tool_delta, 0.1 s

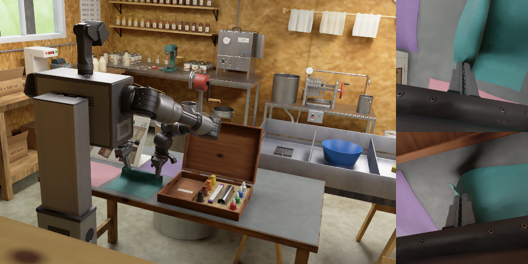R -162 866 1789, -12 98 14, -35 9 -93, 2. L -331 856 1860, 22 98 1, -35 9 -93, 2. Base. Camera 924, 2 32 95, 100 -6 0

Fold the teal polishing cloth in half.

R498511490504499499498 L502513488505501501499 B500500500
